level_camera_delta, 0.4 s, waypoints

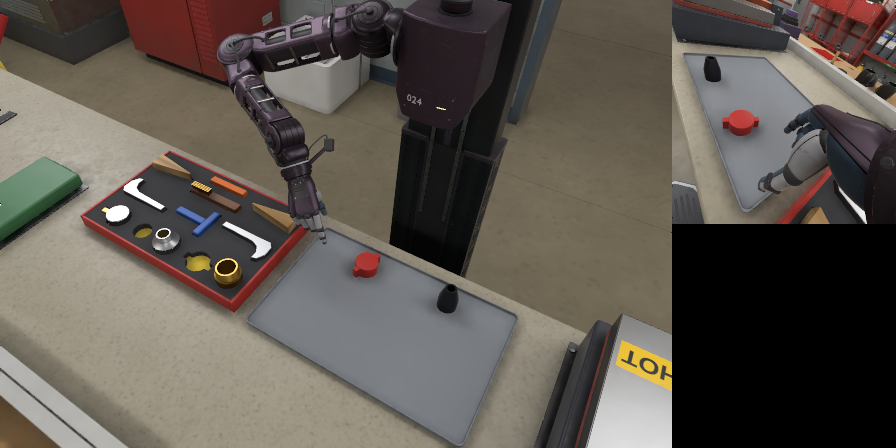R -29 764 716, 35 94 1, 1 1 -100, 47, tips 13 -1 105, 13 80 105, 6 37 62, -9 34 55, -18 33 50. Base. Camera 849, 0 73 69, 100 0 0

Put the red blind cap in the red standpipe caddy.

R578516453500487480499t500499500i500500500m500500500r500501499l500500500 B500500500
